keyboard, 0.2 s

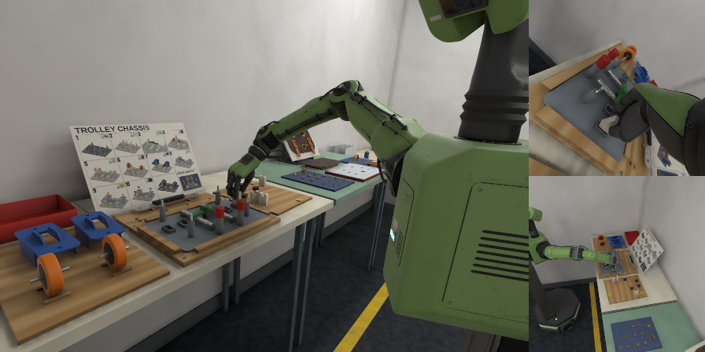R -73 313 912, -24 96 15, -61 -3 -79, 9, tips 15 34 124, 23 58 125, 7 58 125, -11 43 56. Base. Camera 383, 2 26 97, 100 -6 0

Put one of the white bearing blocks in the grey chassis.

> f4 x9
